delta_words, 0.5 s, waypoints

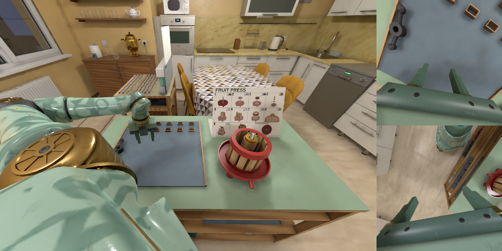R 413 184 -91, 0 100 0, -65 0 76, 110. L -206 447 426, -9 99 7, 95 6 31, 52. Base. Head 50 40. Camera 563, 0 64 77, 100 0 0

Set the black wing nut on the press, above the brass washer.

R right 0 L left 174 down 43 away 20 tipnear 5 cw 13 tipright 5 B500500500
